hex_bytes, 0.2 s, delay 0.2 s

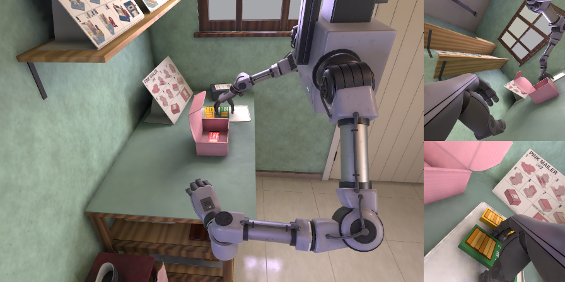R 48 833 1468, 0 100 -1, -100 0 4, 75, tips 15 2 124, 25 91 126, 5 92 126, -15 92 122, -37 91 108. L -54 681 649, -29 62 73, 23 79 -57, 36, tips 15 -21 124, 23 -72 125, 5 -73 125, -13 -73 122, -34 -73 109. Base. Camera 1653, -2 58 81, 100 4 0

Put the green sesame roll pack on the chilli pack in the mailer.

8008008008008008007B480185C8007F67A88008007A180080A7A18008117B17FF8008008008008008009F5800800800800800800800800800800800800800800800800800800
